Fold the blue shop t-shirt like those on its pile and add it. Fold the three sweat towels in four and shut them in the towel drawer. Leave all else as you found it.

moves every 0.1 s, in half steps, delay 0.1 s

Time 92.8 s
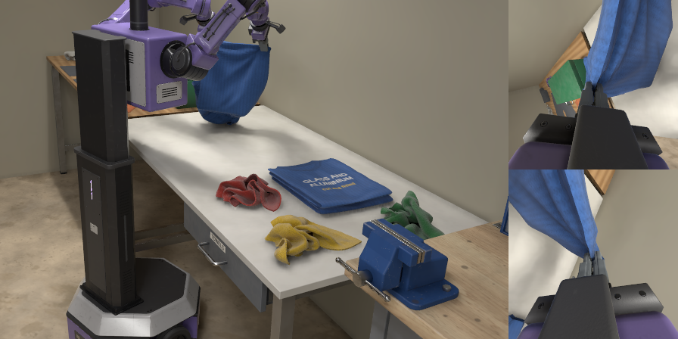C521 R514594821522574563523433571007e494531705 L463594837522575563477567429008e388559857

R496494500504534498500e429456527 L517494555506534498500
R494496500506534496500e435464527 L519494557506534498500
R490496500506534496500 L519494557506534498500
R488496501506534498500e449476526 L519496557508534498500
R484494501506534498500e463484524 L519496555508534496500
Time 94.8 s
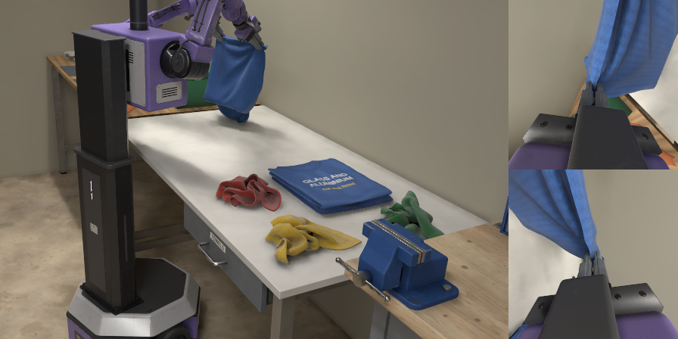C521 R510593821549570552548428550007e476522716 L471593858550569552453572450008e377589868

hold
hold
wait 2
L500498498
hold
hold
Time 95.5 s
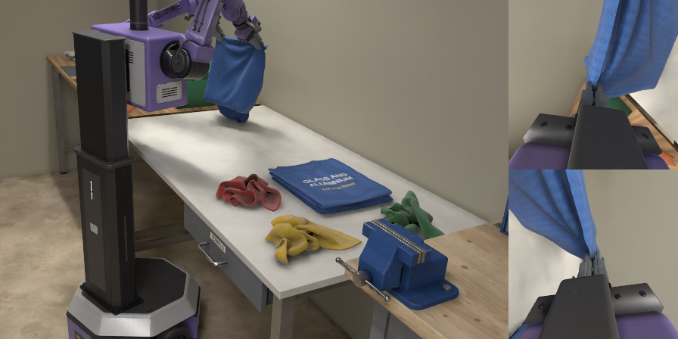C521 R510593821549570552548428550007e476522716 L471593858550569552453572450008e377589868

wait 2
B498500499
B491500495
B480500487
R496496494 B467501479
L494494490502500500500 B455501472
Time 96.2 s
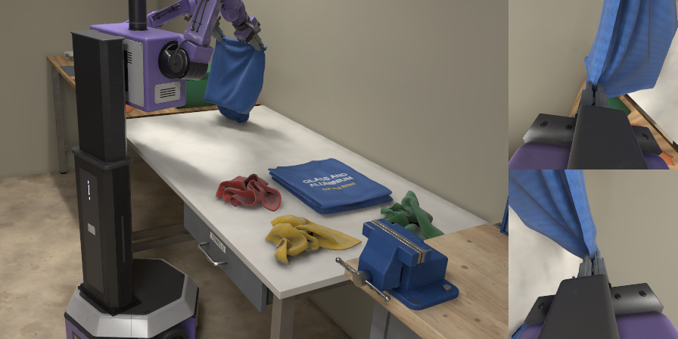C521 R509594818550570551549429550007e473522712 L471594855551569551452572450008e376589865

R493494488 B446502467
L496496492 B439502463
R498498496 B434502459
B432502459
L498498500 B433503458
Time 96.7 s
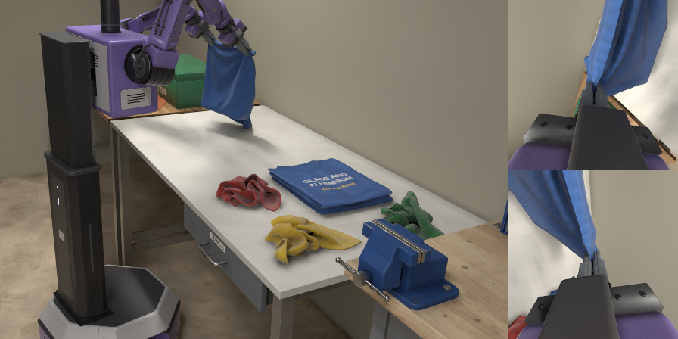C521 R495593779557570544555428543007e441522677 L462593822557569544446572457008e369589843

B435503460
B440502464
B448502470
R502500506 B458501474
B469501481
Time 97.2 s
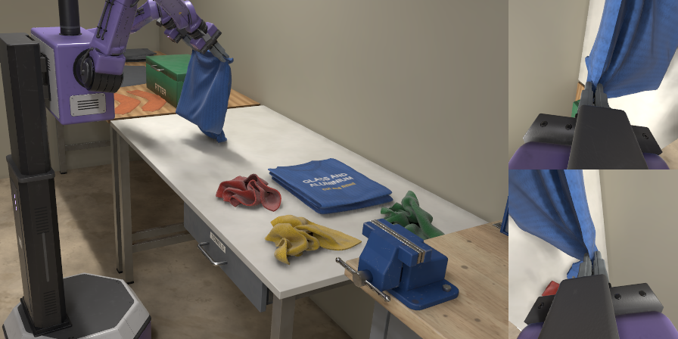C521 R475593744562569536560428535007e411522651 L449593790563569536441573465008e361589826

R506502506 L504502506 B481500489
R504504506
hold
hold
hold
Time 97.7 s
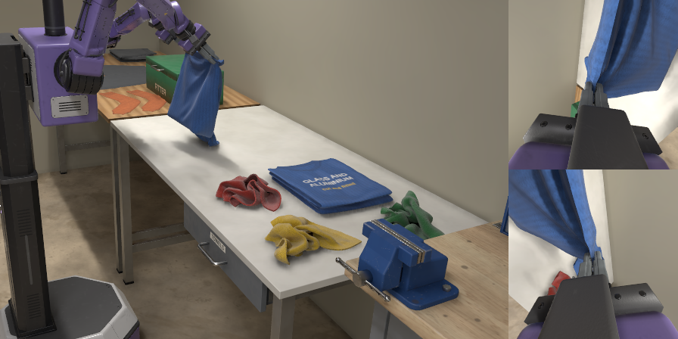C521 R471593738563570534561428533007e406522648 L446593785564569534439572467008e359589823

hold
hold
hold
hold
hold
